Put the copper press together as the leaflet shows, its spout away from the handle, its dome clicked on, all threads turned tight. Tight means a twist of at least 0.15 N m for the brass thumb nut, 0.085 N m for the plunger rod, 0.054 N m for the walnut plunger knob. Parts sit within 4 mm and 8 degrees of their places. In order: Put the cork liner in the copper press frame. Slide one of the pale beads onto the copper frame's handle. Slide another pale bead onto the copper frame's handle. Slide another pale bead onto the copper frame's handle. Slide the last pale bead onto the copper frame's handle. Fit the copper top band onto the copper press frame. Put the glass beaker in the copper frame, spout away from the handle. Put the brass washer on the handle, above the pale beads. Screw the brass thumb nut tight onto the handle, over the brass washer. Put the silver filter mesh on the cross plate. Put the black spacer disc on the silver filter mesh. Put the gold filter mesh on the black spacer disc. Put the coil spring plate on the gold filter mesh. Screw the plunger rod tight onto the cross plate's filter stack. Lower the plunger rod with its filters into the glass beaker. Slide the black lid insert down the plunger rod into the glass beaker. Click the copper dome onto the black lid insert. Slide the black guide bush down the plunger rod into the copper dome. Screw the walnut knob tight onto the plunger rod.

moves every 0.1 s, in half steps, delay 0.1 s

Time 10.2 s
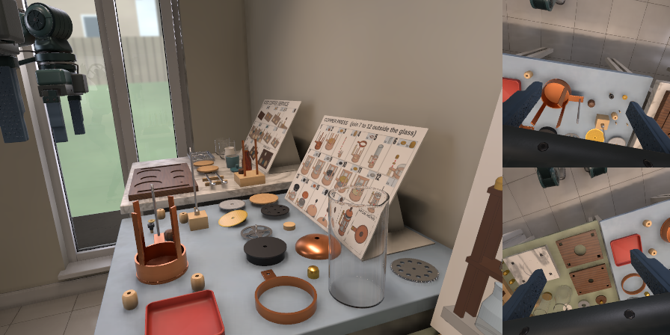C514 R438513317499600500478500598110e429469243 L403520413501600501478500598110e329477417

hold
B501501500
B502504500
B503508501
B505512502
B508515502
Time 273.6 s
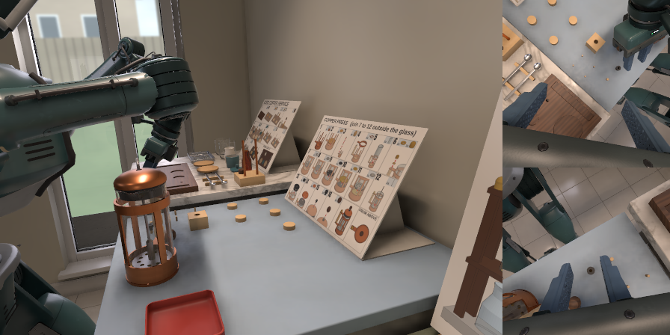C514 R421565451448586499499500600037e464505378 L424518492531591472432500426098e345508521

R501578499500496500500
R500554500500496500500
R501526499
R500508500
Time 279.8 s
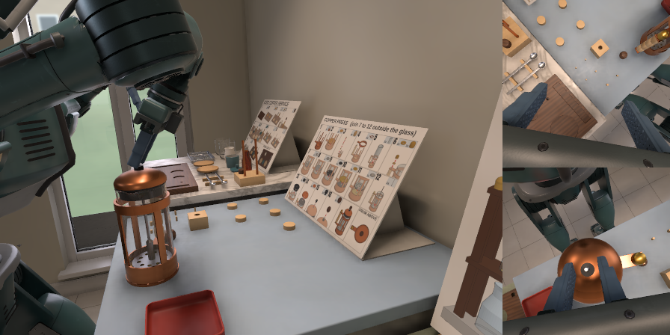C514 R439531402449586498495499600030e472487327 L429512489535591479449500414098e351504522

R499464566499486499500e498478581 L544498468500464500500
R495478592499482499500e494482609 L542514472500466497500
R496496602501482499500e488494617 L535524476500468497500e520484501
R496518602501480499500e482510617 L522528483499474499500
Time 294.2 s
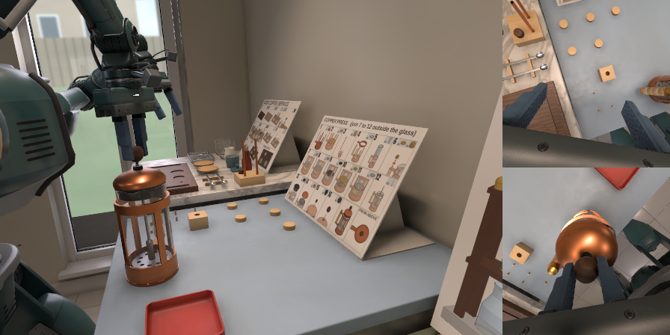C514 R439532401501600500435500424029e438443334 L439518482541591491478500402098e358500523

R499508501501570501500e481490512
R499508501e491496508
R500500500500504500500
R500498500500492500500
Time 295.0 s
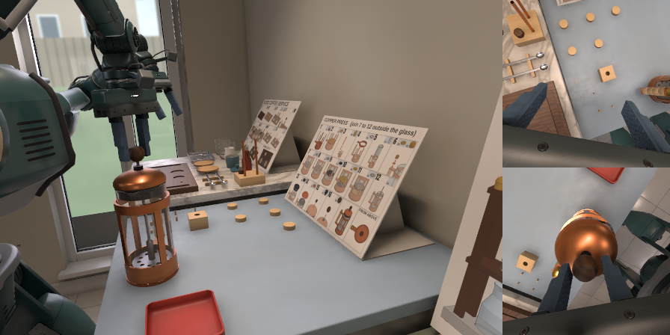C514 R439532401500600500468500405039e444447332 L439518482541591491478500402098e358500523

R500500500499382499500
R500500500500382500500
R501500499500382500500e540540493
R501500499499380499500
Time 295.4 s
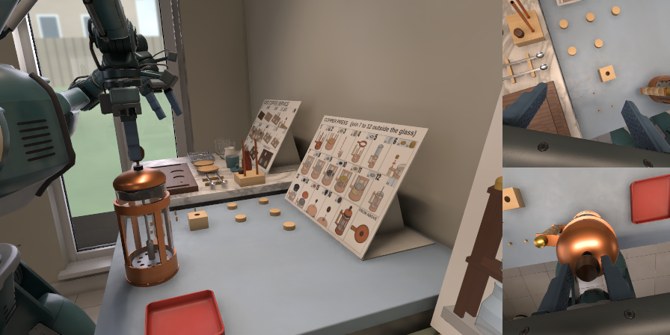C514 R439532401500600500553500415039e455456330 L439518482541591491478500402098e358500523

R500500500499380499500
R501502499500382500500
R501502499500382500500e528540498
R501500499499382499500
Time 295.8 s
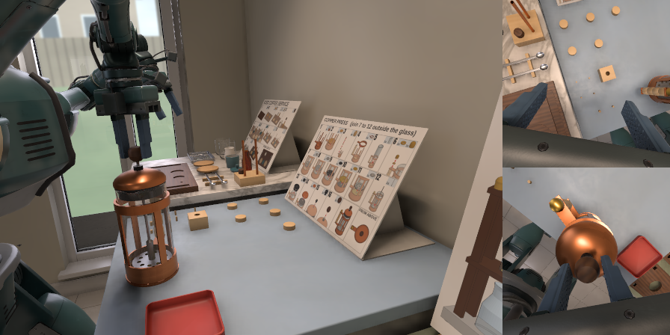C514 R439532401500600501599500489039e462465329 L439518482541591491478500402098e358500523

R500500500499382499500
R500500500499382499500e524538505
R503500500499380499500
R501500501499380499500e518536508
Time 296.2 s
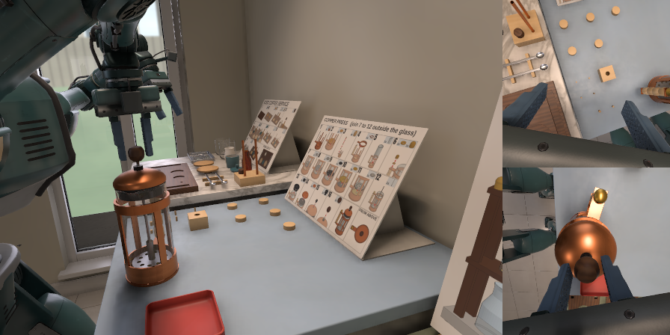C514 R439532401500600501562499578039e467474330 L439518482541591491478500402098e358500523

R500502500497382500500
R500500500497382500500
R501500501500382500500e514532509
R501500501500380500500
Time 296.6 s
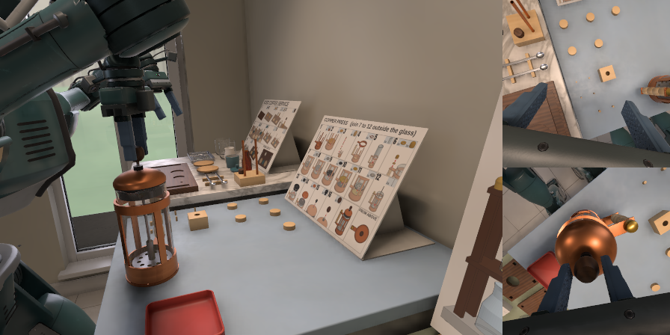C514 R439532401500600500478500598039e471482332 L439518482541591491478500402098e358500523

R499500501499382499500
R499502501499382499500e511532512
R500502500499380499500
R500500500499380499500
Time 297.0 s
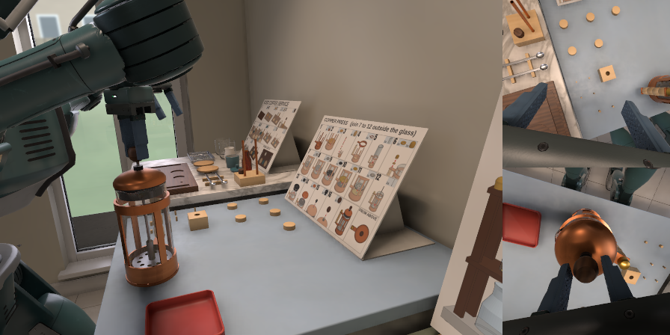C514 R439532401500600500415500553039e473489335 L439518482541591491478500402098e358500523

R499500501499382499500e508528512
R500500500499390499471
R500500500499430499500
hold
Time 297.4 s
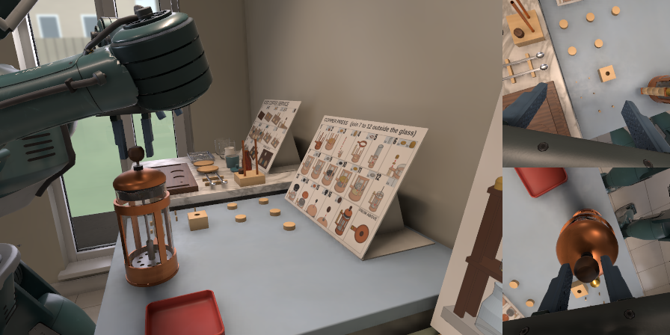C514 R439532401500600500402500481030e475494337 L439518482541591491478500402098e358500523

hold
R500500500500500500500
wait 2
R500504500500550500500
R500508500501598501500e495476488
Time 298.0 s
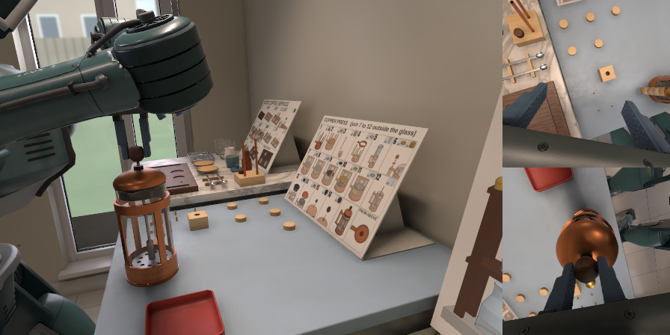C514 R439532401500600500400500494029e475494337 L439518482541591491478500402098e358500523

R501508499501616501500e494472484
R501508499501616501500e492474488
R500508500501618501500e492474488
R500508500501618501500e492472486
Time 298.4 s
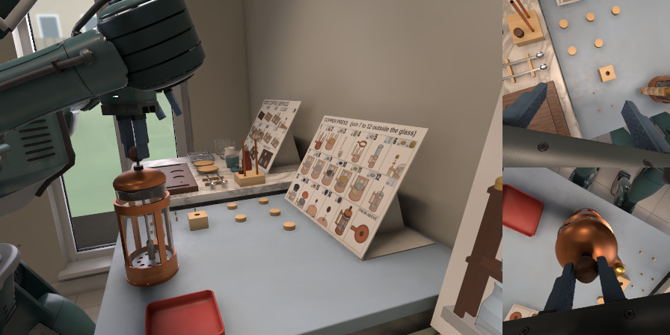C514 R439532401500600500431500573029e473487334 L438518482541591491478500402098e358500523

R501508499501618501500e491472487
R500508497501618501500e489472488
R499508499503618503500e486470491
R499508499503618503500e486470488
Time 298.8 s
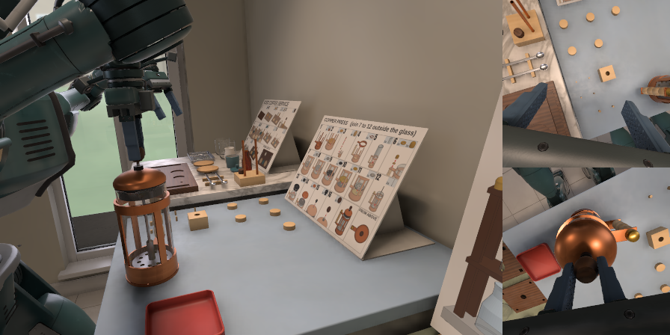C514 R439532401500600500512500599029e470480332 L438518482541591491478500402098e358500523

R499508499501618501500e486470491
R500508500501618501500e483468494
R500508500501618501500e482466495
R499508499501618501500e482466495
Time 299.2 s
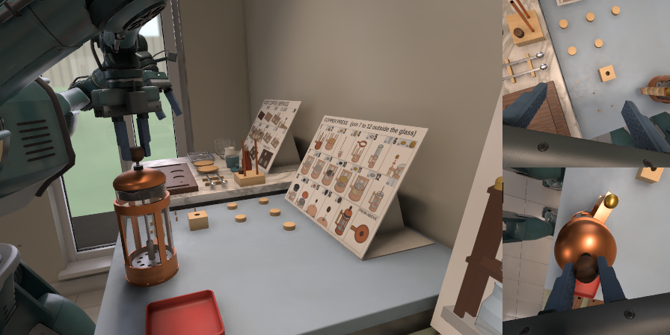C514 R439532401500600500584500554029e466472330 L438518482541591491478500402098e358500523

R499508499501618501500e478464496
R497508500501618501500
R497508500501618501500
R497508500501618501500
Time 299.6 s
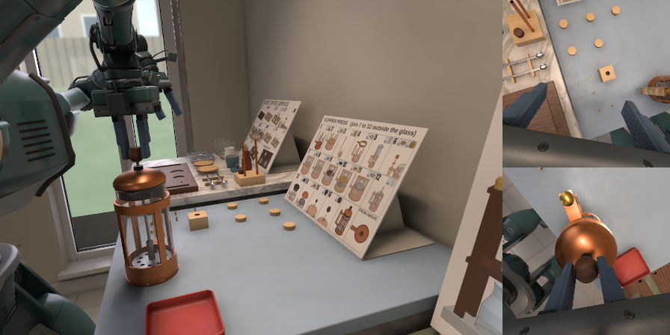C514 R439532401501600501595500470029e461464330 L438518482541591491478500402098e358500523

R499508499500618503500e469458504
R497508500500618503500e464456506
R499508501500618503500e463460507
R499508501500618503500
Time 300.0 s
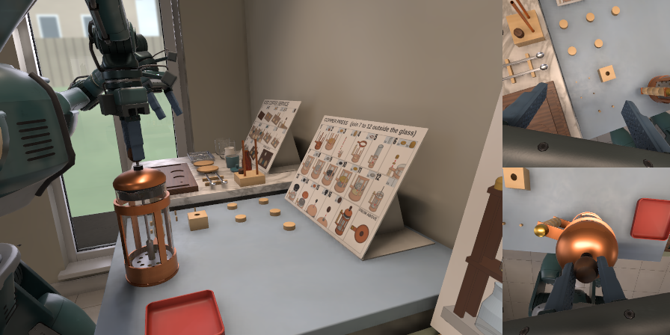C514 R439532401501600500537500407029e454455330 L438518482541591491478500402098e358500523

R500508500501618501500
R499508499501618501500
R497508500501618501500
R499508501500610503510e450462519
